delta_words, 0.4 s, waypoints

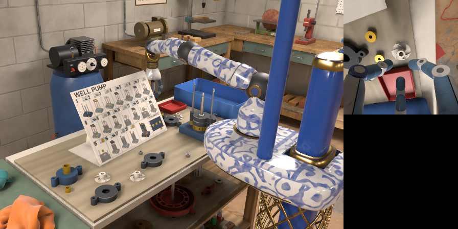R -73 627 1681, 1 100 0, -11 1 99, 33, tips 0 -25 147, 21 12 146, -21 12 146. Base. Camera 737, 2 40 92, 100 -4 0

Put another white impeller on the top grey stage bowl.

R left 3 down 57 ccw 5 open 1t500500499i500501500m500500500 B500500500
